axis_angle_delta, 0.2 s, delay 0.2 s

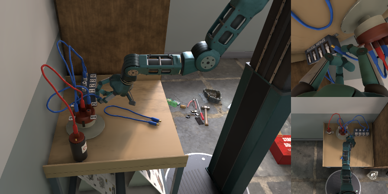R 588 -168 78, 73 -26 -64, 69 33 65, 21, tips 0 30 107, 12 7 150, -12 7 150. Base. Camera 659 632 705, -26 -74 -62, -96 29 5

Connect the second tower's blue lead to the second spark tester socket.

position: 0.1 -2.0 4.0; rotation: 0.37 -0.74 -0.57 22.1; gripper: 0.6; thumb: 0.0 0.0 -0.1; index: -1.8 -1.0 -1.2; middle: 1.8 -1.0 -1.2
base: 0.0 0.0 0.0
